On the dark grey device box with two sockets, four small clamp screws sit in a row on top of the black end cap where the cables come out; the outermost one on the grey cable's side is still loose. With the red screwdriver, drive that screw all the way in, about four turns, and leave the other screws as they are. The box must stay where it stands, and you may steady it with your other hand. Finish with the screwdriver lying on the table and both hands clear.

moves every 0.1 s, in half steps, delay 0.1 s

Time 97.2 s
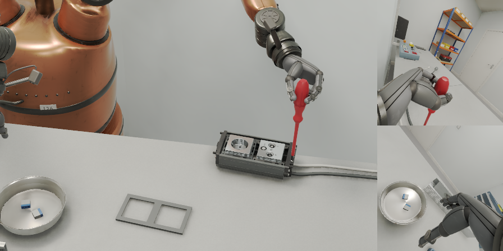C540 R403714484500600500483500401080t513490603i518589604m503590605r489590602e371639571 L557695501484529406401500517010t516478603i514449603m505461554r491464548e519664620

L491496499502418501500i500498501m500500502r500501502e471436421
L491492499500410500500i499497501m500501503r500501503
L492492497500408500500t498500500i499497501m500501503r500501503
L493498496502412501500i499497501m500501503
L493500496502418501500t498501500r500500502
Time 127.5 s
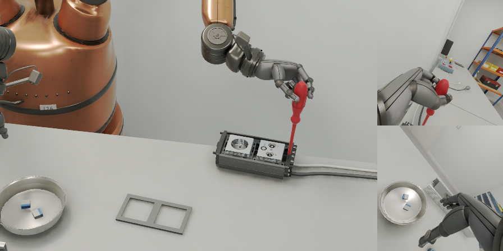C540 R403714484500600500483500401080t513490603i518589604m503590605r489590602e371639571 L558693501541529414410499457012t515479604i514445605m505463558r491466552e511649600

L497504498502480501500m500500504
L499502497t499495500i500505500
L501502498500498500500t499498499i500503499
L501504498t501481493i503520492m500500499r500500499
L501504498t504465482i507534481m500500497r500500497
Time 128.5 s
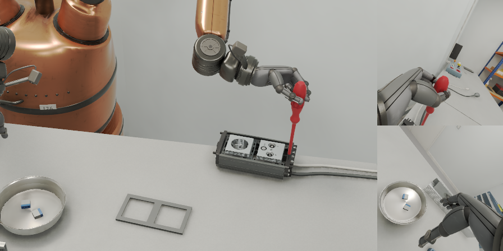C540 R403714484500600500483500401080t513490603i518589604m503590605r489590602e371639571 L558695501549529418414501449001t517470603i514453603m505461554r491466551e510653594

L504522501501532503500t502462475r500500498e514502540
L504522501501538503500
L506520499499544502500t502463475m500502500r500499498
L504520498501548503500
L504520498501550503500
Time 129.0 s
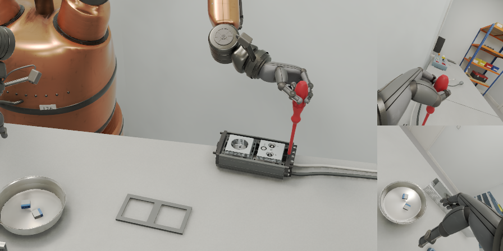C540 R402714484500600500483500401080t513490603i518589604m503590605r489590602e370639571 L558696500517529406402501483000t519469602i515453603m505460552r491466549e513651606

L504520501501548503500r500499499
L503520499501546503500
L503520499499544504500
L503520499499536504500
L502520501501528503500r500499499
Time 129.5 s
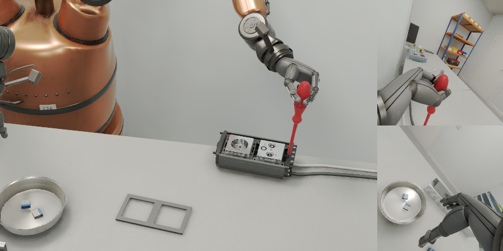C540 R403714484500600500483500401080t513490603i518589604m503590605r489590602e370639571 L557696500482529406402501520000t520469602i515453603m505460552r491465548e517658616

L500520500501518503500
hold
hold
hold
L497512501t498468481i506530480
L497506501t497473487i504525486
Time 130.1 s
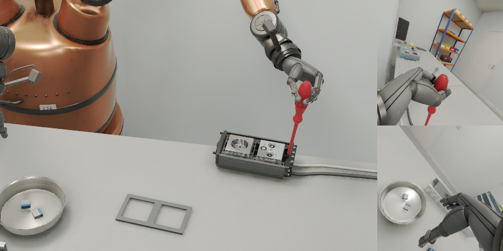C540 R403714484500600500483500401080t513490603i518589604m503590605r489590602e370639571 L557696501472530409404501529000t521469602i515453603m505461552r491464547e520665619

L497498498t496477490i503522489
L497492498t496479491i503520491
L498486499499494502500t496480492i502518492
L497484501500486500500t497481493i502517492
L496488499500480500500t498482493i502517492
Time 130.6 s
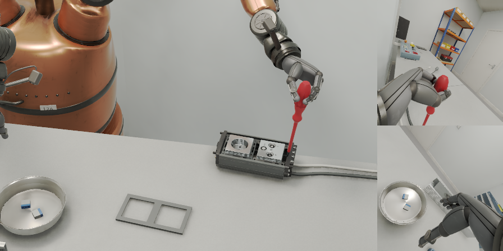C540 R403714484500600500483500401080t513490603i518589604m503590605r489590602e370639571 L557695500473529408404499528001t518471603i514453604m505461552r491464547e519663619

L496492499500472500500t499482493i501516493
L497496501500466500500t500483493i500515493
L497498501500464500500t500483494i497514494
L497498501500464500500t503484494i495513494
L496498499500464500500e482478462
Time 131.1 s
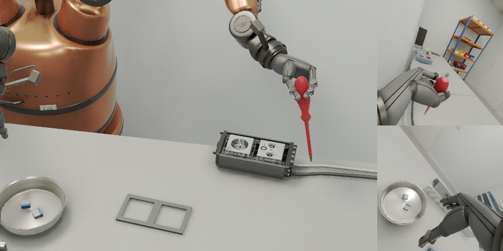C540 R403714484500600500483500401080t513490603i518589604m503590605r489590602e370639571 L557693500502529404400499498001t516471603i516453604m505462552r491464547e511647608

L497500501500466500500i503513494
L497500501502472501500
L497500501502478501500
L497498501500484500500
hold
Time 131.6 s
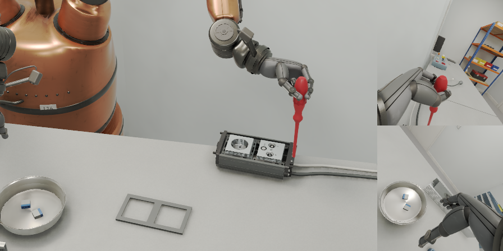C540 R403714484500600500483500401080t513490603i518589604m503590605r489590602e371639571 L558693500527529408404499471001t519471603i517454604m505462552r491464547e509645601

L500500500t501484494
L498500499500500500500
Lt501484494
L500498500t501484494
L500498500503500499500
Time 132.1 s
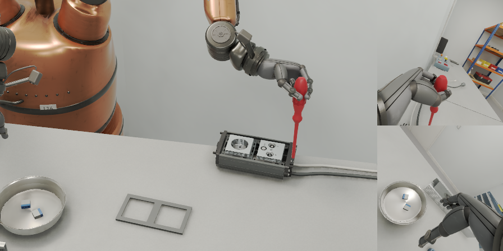C540 R403714484500600500483500401080t513490603i518589604m503590605r489590602e370639571 L558693500529529409405500469001t520471603i517453604m505462552r491464547e509645601

L499498497506500499500
L498498496507500500500
L499500497507500500500
L501500496510500499500
L501500496510500499500
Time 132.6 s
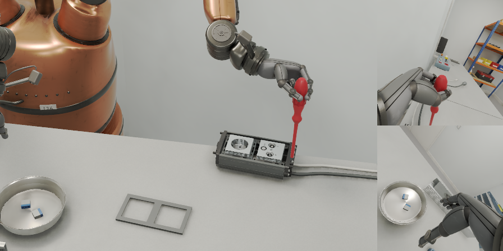C540 R403714484500600500483500401080t513490603i518589604m503590605r489590602e371639571 L558694499529535411405502469000t520470603i517453604m505462552r491464547e507644599

L499500494510500499500
L498500496509500501500t501484494
L498500496507500500500
L501500498506500499500
hold
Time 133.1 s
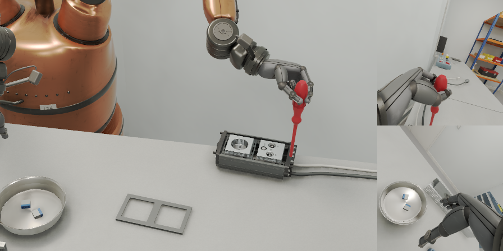C540 R403714484500600500483500401080t513490603i518589604m503590605r489590602e371639571 L557694498530542414405505470000t521470603i517453604m505462552r491464547e506644597

hold
hold
L502498504t501485494i499513494
L506500506
L506502509
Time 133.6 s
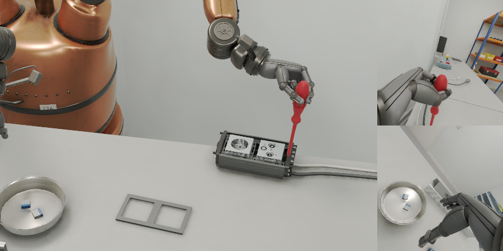C540 R403714484500600500483500401080t513490603i518589604m503590605r489590602e371639571 L558694499529542414405505470000t523470603i514453603m505462551r491464547e506644598

L506504509i502511496
L506504506
L501506503
L499504502t498486495i502512495
hold
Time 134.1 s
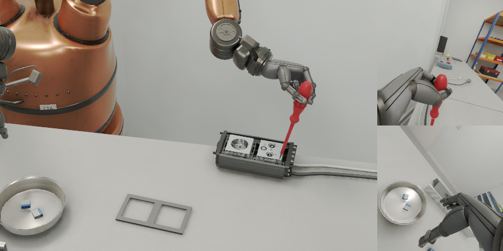C540 R403714484500600500483500401080t513490603i518589604m503590605r489590602e371639571 L559696500529542414405505470000t523469602i514453604m505462551r491464547e507644598

hold
L500492500t497488496i502510496
L498486499t497490497i502509497
L494488498t497491497i501508497
L491494499
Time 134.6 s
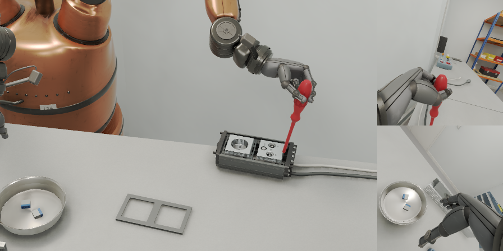C540 R403714484500600500483500401080t513490603i518589604m503590605r489590602e371639571 L559694500530542414405505470001t522470603i514452604m505462552r491464547e506643598

Lt497491497i500508497
Lt497492498i501507498
L500498500
hold
hold
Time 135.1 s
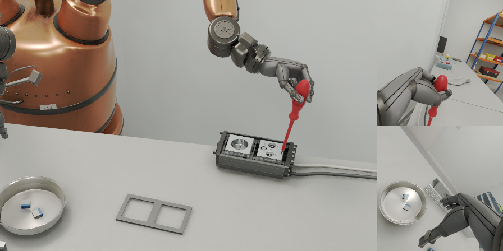C540 R403714484500600500483500401080t513490603i518589604m503590605r489590602e371639571 L558694500530542414405505470002t520471603i513452604m505462552r491464547e506643598

hold
L502500501
L503500499498500499500
L506500499498500496500
L506498499498500496500
L506498499497500498500
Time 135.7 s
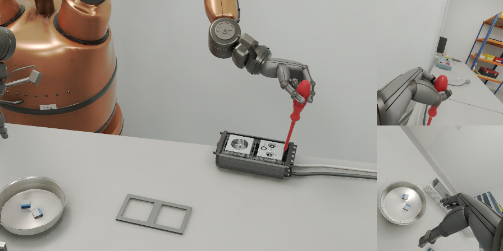C540 R403714484500600500483500401080t513490603i518589604m503590605r489590602e371639571 L559694499530541414405506470001t520471603i513452604m505462552r491464547e507644598

L508500498495500497500
L508500498
L506500499498498496500
L504500498
L504500498497500498500
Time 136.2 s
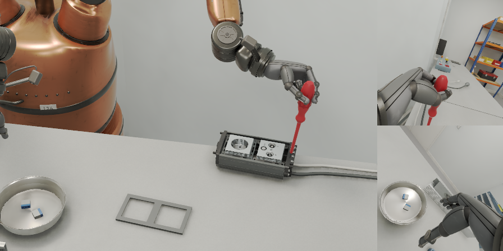C540 R403714484500600500483500401080t513490603i518589604m503590605r489590602e371639571 L561694499532537413405508469001t520471603i513452604m505462552r491464547e508646597

hold
hold
hold
hold
Lt498492498
L500504500
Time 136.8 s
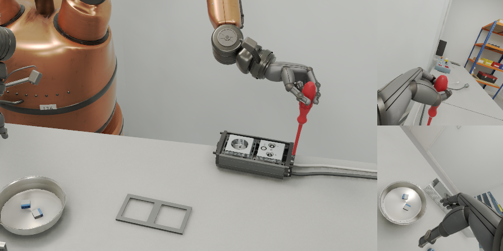C540 R403714484500600500483500401080t513490603i518589604m503590605r489590602e371639571 L561694498532536412405508469002t520471603i513452604m505462552r491464547e508647597

L500508500
hold
hold
L500498500e502504504
L500496500
L499494497
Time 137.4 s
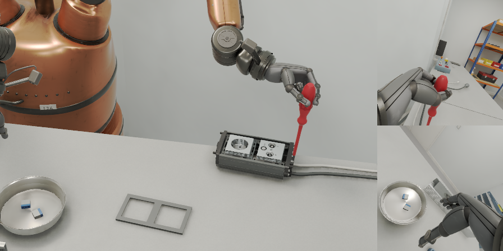C540 R403714484500600500483500401080t513490603i518589604m503590605r489590602e370639571 L561695498532536412405508469002t520471604i513452604m505462552r491464547e509648597

L496494495
hold
hold
L499502502
hold
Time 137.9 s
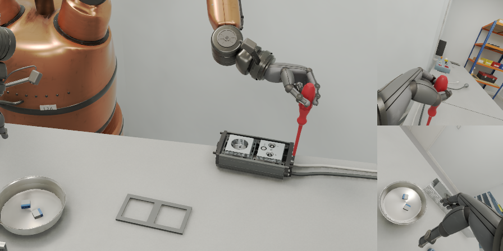C540 R403714484500600500483500401080t513490603i518589604m503590605r489590602e370639571 L561694497532536412405508469002t520471604i513452604m505462552r491464547e508648597

L500504500
L500504500
hold
hold
L499502502t498486495i502512495
L496504502496500502500t498484494i502514494
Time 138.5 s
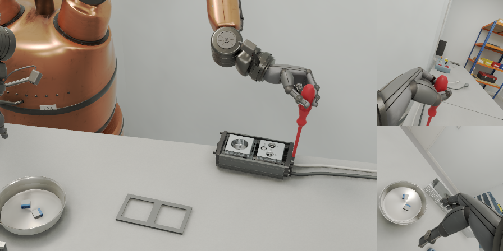C540 R403714484500600500483500401080t513490603i518589604m503590605r489590602e370639571 L561695498532536412405508469002t520471604i513452604m505462552r491464547e509648597

L491506503492500504500t498483494i503515494
L487508506491500506500
L485508504490500508500
L485506504490500508500
hold
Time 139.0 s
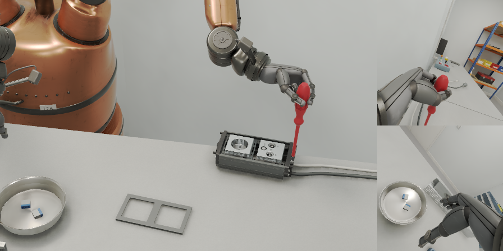C540 R403714484500600500483500401080t513490603i518589604m503590605r489590602e370639571 L558695499531531410405502468001t519471603i516453604m505461552r491464547e509648599

hold
hold
L500510500t501472486i502525485
L500514500t503461473i506536472
L500518500499502502500t504460473
L499520497499506502500t503461473
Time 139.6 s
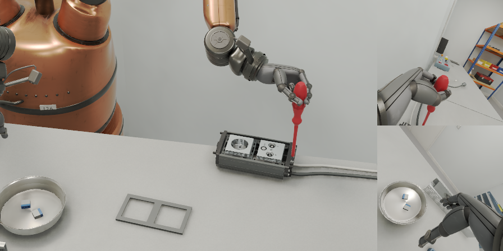C540 R403714484500600500483500401080t513490603i518589604m503590605r489590602e370639571 L557695499531530410405501468000t520469603i515455603m505461551r491464547e509648599

L499522497501514503500i507533474
L499522497499520504500
L501522496498526506500t500462474i507534474
L501522496498530506500
L501522496499532504500
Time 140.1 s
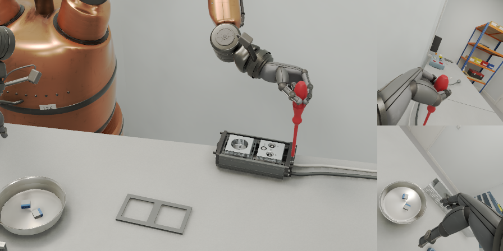C540 R402714484500600500483500401080t513490603i518589604m503590605r489590602e370639571 L557696499515530406401502484000t520470603i515455603m505461551r491464547e511648604

L502522497499534504500
L502522497498534506500
L499522497498534506500
L499524497499534504500
L501524498499534504500
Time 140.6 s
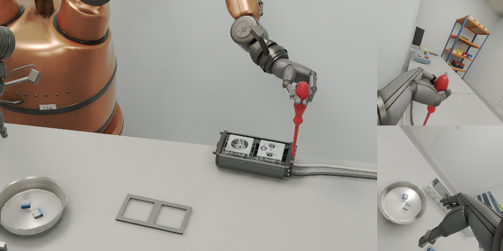C540 R403714484500600500483500401080t513490603i518589604m503590605r489590602e370639571 L557696499487530405401502514000t520470603i515455603m505461551r491464547e516655613

L501524498499530504500
L501524498501524506500
L498524499501516506500
L497524498
hold
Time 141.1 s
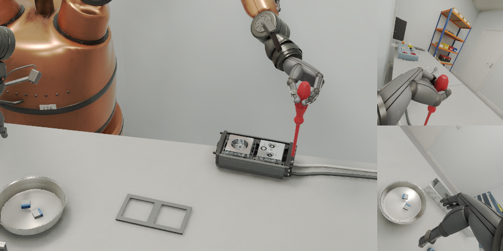C540 R403714484500600500483500401080t513490603i518589604m503590605r489590602e370639571 L557696499470531410405502532000t520470603i515455603m505461550r491464547e520666618

hold
L496524495500512507500
L498524496500522507500
L499524497501524506500
L498524496499522504500
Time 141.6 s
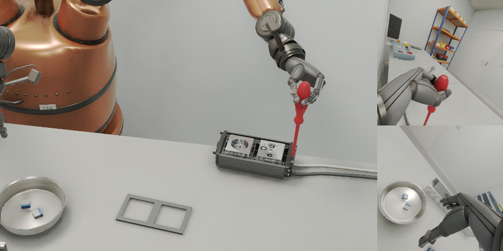C540 R403714484500600500483500401080t513490603i518589604m503590605r489590602e370639571 L557696499462530413409502540000t520470603i515455603m505461550r491464547e522674619

L495524497499514504500
L497524498501508506500
hold
hold
L497508498t499463477i506532477
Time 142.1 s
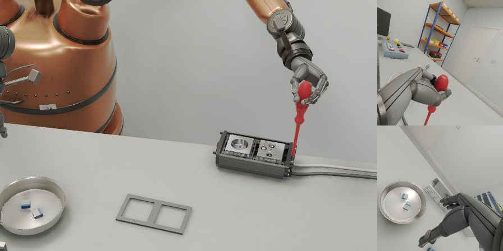C540 R402714484500600500483500401080t513490603i518589604m503590605r489590602e370639571 L557696499456530416412502547000t520470603i515455603m505461550r491464547e522678619

L500492500t498468483i505527483
L500466500t497472486i504524486
L492438502t498474488i504522488
L462436506t497477490i503521489
L433450511t497478491i503520490
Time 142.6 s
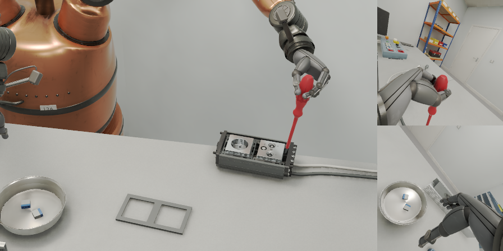C540 R403714484500600500483500401080t513490603i518589604m503590605r489590602e370639571 L555687500454530416412500548000t520470603i514454603m505461551r491464547e521669620

L412464516t497479491i504519490
L404474518t497480492i503518491
L402480517
L402480517i503517492
L402480517
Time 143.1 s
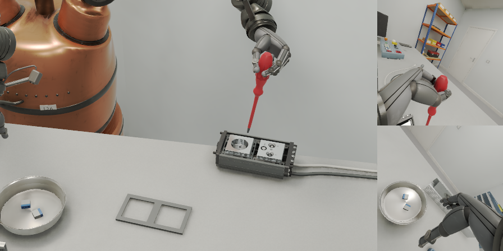C540 R403714484500600500483500401080t513490603i518589604m503590605r489590602e370639571 L531679504454529416412500548001t519471603i514454603m505461551r491464547e512648629

L405482516t497481492
L425486512t497481493
L448490509
L475494505t498481493
hold
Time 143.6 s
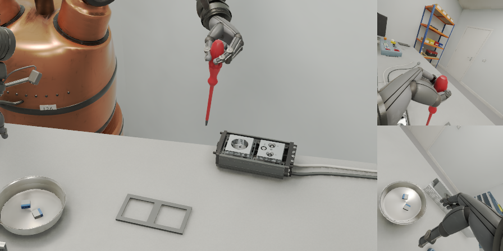C540 R403714484500600500483500401080t513490603i518589604m503590605r489590602e370639571 L511675508454529416412500548001t518471603i516454604m505461552r491464547e504636630

hold
hold
L497500501
L494502498501502498500
L487508494504504498500
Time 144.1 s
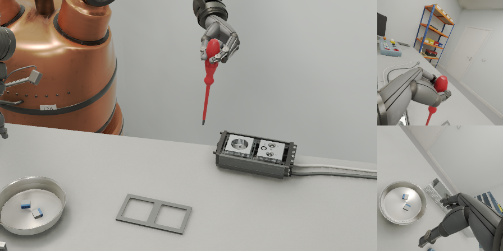C540 R403714484500600500483500401080t513490603i518589604m503590605r489590602e370639571 L510675508454530417413500549001t518471603i516454604m505461552r491464547e504637630

L477514487505506496500
L468520483508508496500e501498477
L459526482511510495500t500481493i502516492e502498472
L449530478513512492500e499496466
L441536477514514490500e495492461
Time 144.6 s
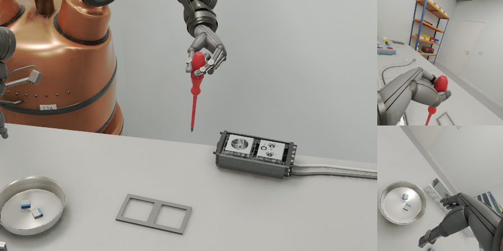C540 R403714484500600500483500401080t513490603i518589604m503590605r489590602e371639571 L500682503448539424417500556001t519471603i514454603m505461551r491464547e504636623

L435540478515516488500e491488456
L431540481519518486500e486484452
L429540484521520483500e480482451
L431540488519522482500e473480451
L433538492519522482500e467476452
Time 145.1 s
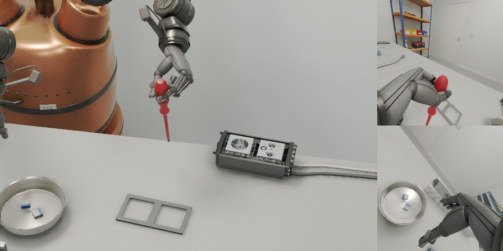C540 R403714484500600500483500401080t513490603i518589604m503590605r489590602e371639571 L481694499443558442428500570001t519471603i514454603m505461551r491464547e500632610

L438534495519520479500e465476455
L445530500519520479500e462476460
L451528501516518479500
L457524503512518482500
L461522505512516482500
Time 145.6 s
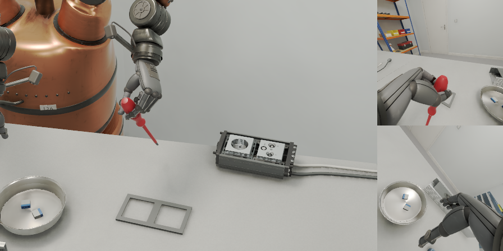C540 R403714484500600500483500401080t513490603i518589604m503590605r489590602e371639571 L467704499447576463443500582001t519471603i514454603m505461551r491464547e491626599

L465520506512516482500e466484475
L467516507511516483500e473488480
L468516508511514483500e472488481
L468518508509516482500e470488480
L467520509509518479500e473492480
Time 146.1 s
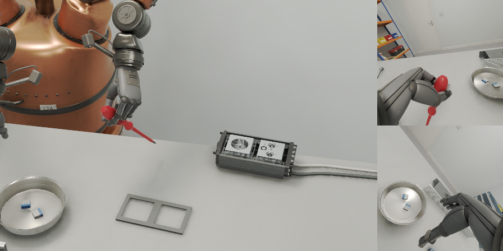C540 R403714484500600500483500401080t513490603i518589604m503590605r489590602e371639571 L458710501456587478455500590001t519471603i514454603m505461551r491464547e482622593

L466518511510518478500e478494483
L467520514510520478500
L462524518509524472500
L455528525510530463500e493506478
L448534535511540454500e498512474
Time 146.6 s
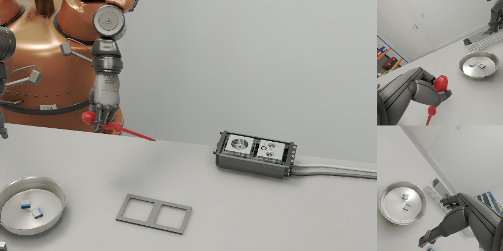C540 R403714484500600500483500401080t513490603i518589604m503590605r489590602e371639571 L448716506478597494476501597001t519471603i514454603m505461551r491464547e478622588

L446536546508548448500e493510474
L449532552503550449500e488506478
L462522549497546457500
L477514542495538468500
L487508534496528478500
